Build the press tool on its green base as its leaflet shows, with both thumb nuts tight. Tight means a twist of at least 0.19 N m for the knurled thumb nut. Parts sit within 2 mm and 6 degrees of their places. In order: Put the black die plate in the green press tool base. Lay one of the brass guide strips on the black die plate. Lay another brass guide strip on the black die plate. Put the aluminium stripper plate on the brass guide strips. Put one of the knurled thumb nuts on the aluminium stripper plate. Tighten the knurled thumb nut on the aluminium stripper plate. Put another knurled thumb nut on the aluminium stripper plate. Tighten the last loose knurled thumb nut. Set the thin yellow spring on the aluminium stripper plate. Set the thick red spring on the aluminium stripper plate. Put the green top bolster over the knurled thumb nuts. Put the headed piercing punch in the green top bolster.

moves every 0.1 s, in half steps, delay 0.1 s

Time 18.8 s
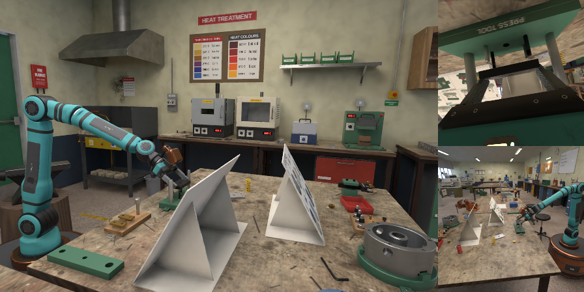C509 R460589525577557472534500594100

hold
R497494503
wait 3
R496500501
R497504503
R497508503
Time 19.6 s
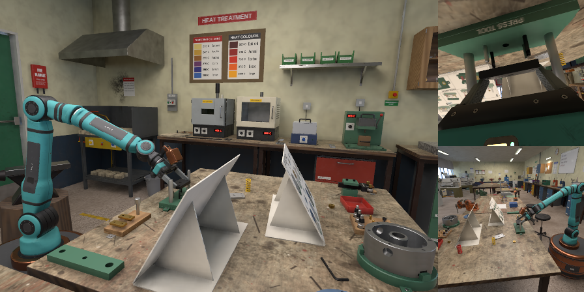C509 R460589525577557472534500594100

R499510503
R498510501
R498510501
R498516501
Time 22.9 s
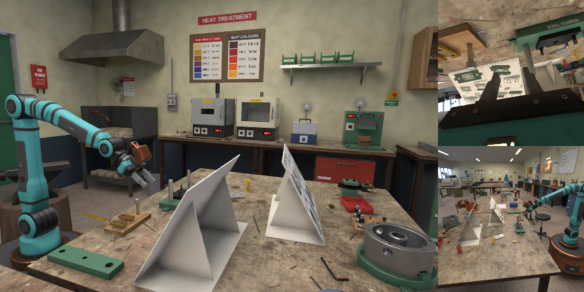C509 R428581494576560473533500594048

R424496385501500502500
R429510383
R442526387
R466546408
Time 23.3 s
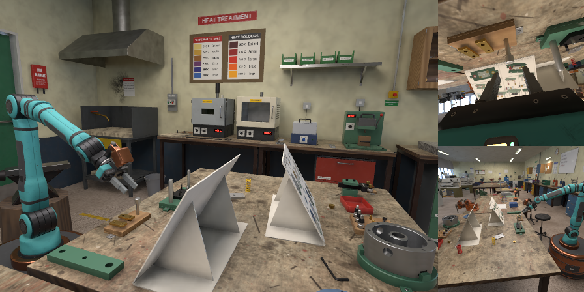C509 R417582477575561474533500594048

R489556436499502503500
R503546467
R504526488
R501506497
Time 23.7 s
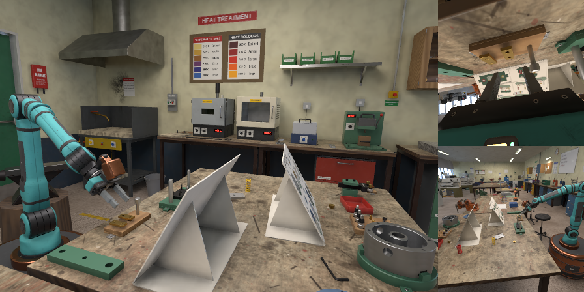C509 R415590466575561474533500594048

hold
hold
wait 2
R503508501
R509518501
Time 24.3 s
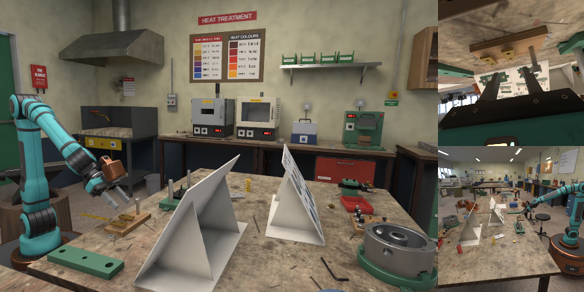C509 R415591466574561473534500594048

R516536498
R521544495
R519542493
R513532495
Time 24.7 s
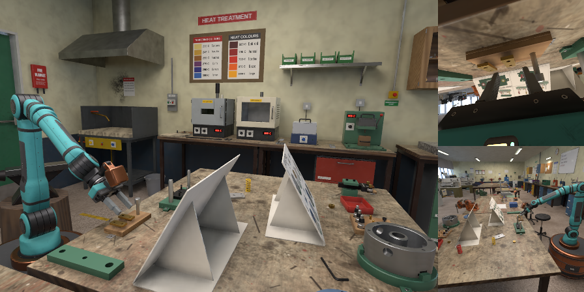C509 R419598465574561473534500594048

R506518500
R503508501
hold
hold
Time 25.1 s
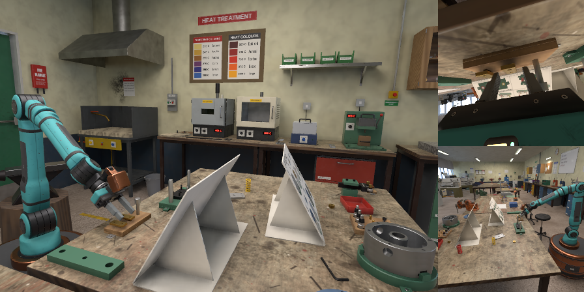C509 R420601465574561473534500594048

hold
hold
R498498501500500500460
R498498501500500500460
R498498501500500500460
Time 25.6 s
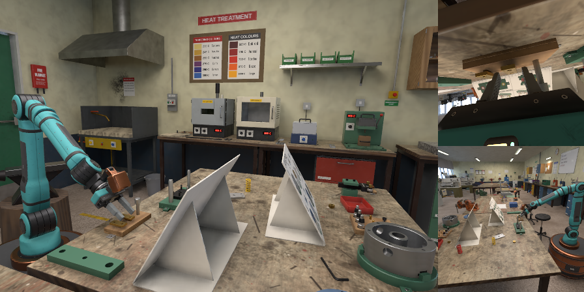C509 R420601465574561473534500594034

R499496503500500500476
hold
hold
hold
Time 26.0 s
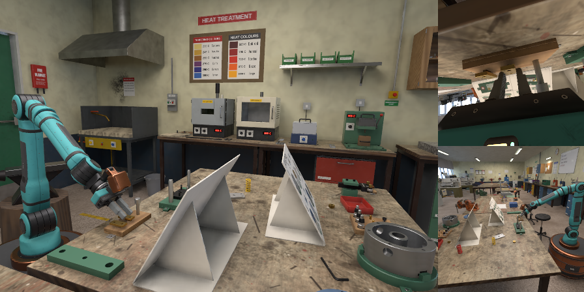C509 R420601465574562473534500594023

hold
R498480501
R499460503
R503424509
R509396520
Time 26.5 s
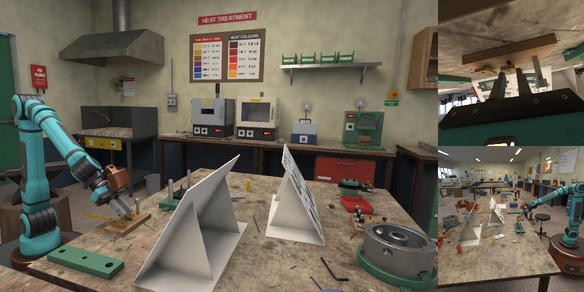C509 R420596465574562473534500594023

R522378537
R533376552
R546386569
R554396580
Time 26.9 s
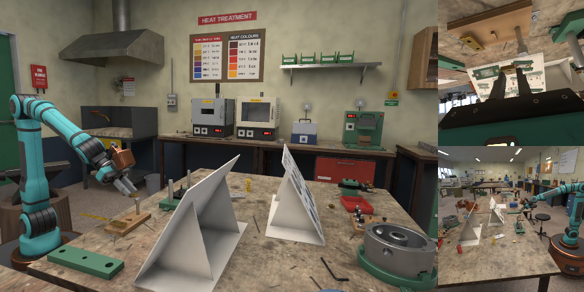C509 R424579471574562473534500594023

R563412592
R570426600
R575444607
R577460613
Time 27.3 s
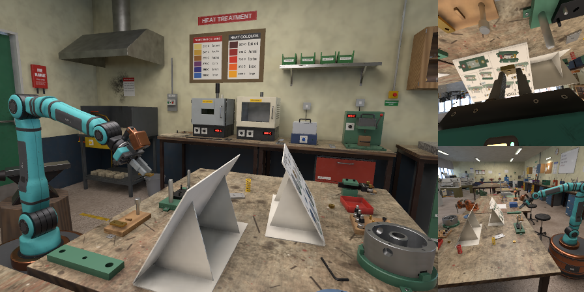C509 R435564486574562473534501594023

R577484615
R576508615
R570540605
R560572591
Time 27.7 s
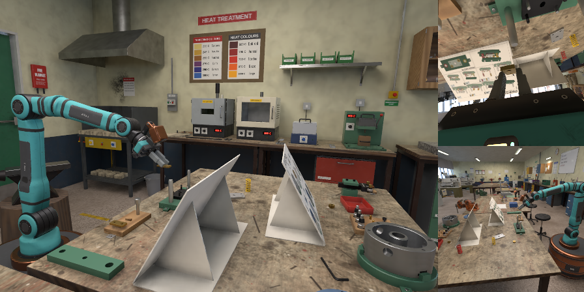C509 R450563507574562473534501594023

R543602565
R529618545
R515612524
R507590512
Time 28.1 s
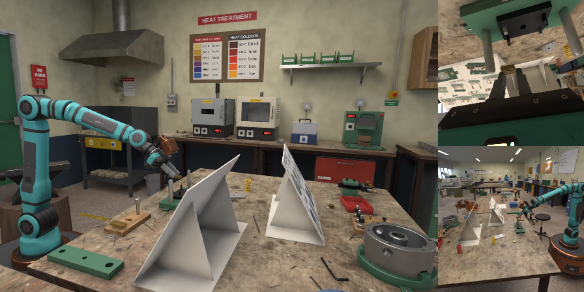C509 R456579516574561473534500594023

R499556504
R496528501
hold
hold
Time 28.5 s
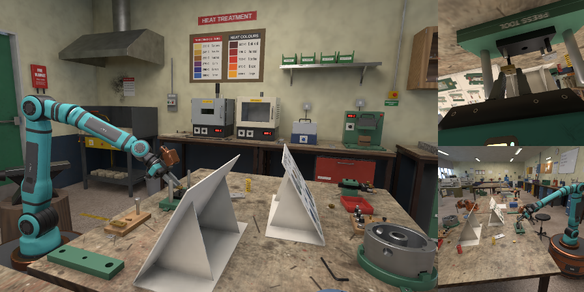C509 R457589517574561473534500594023

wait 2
R498502501
R498506501
R498510501
R498510501
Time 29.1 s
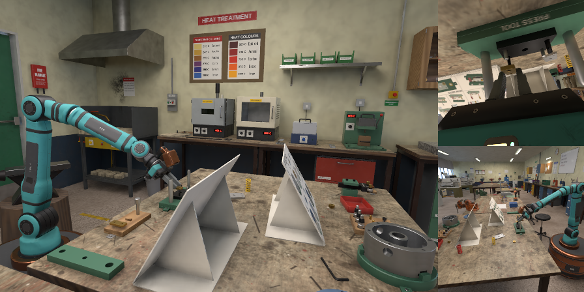C509 R457590517574561473534500594023

R497512499
R498514501
R498518501
R498522501
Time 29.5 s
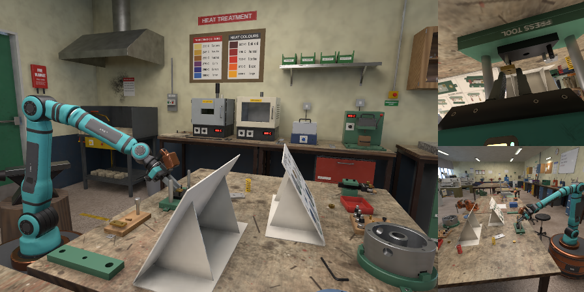C509 R457593516574562473534500594023

R498522501
R498518501
R498512501
R498506501
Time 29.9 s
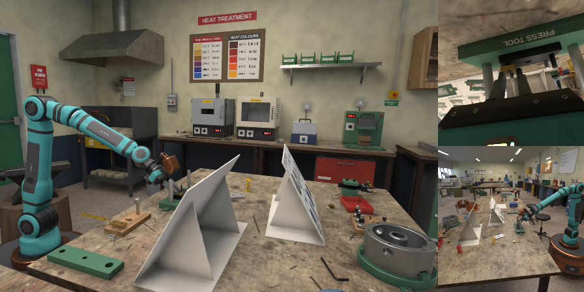C509 R457597516574561473534500594023

hold
hold
R498498501
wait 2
R498498501500500500511
hold
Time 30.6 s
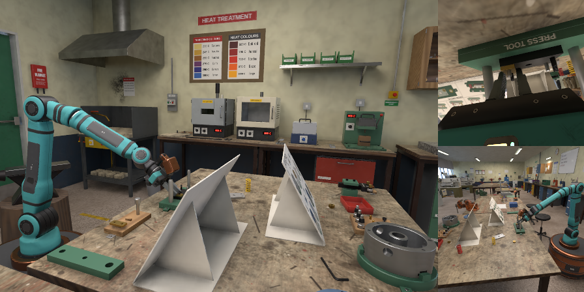C509 R457598516574561473534500594023

hold
hold
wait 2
R491480503
R480460505
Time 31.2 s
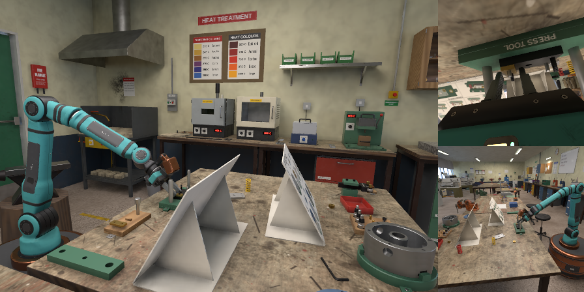C509 R457598516574562473534500594034

R460428501
R441410489499500498500
R425414461
R416432430499500498500
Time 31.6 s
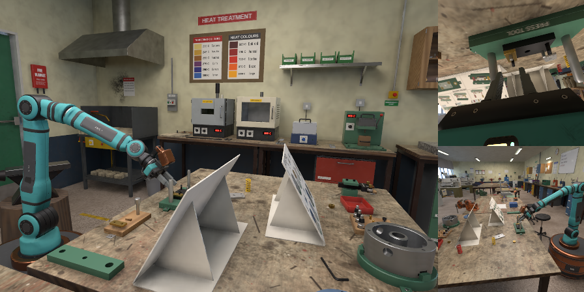C509 R448585515575561473534500594034

R415460405499500498500
R418478389499500498514
R421490384497500497500
R420494382
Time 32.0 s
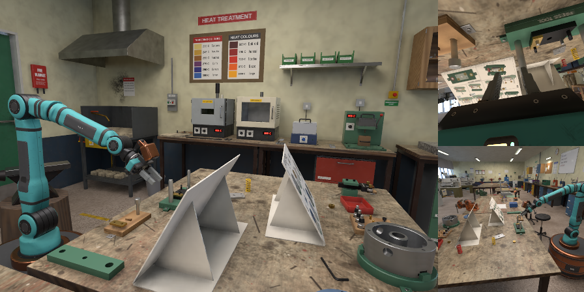C509 R436580500575560473533500594048

R420498382497500497500
R420496380
R422498379
R424504380499500498500
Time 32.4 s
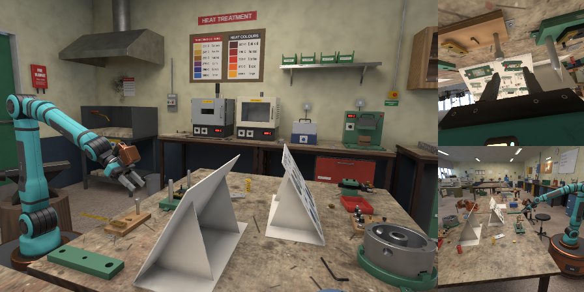C509 R422580478576559473533500594048

R433516379497500497500
R445534384
R469550405
R492558433
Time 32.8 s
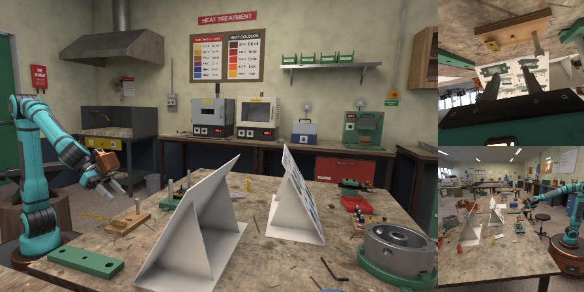C509 R412585458578557473533501595048

R505544466
R506526487
hold
hold
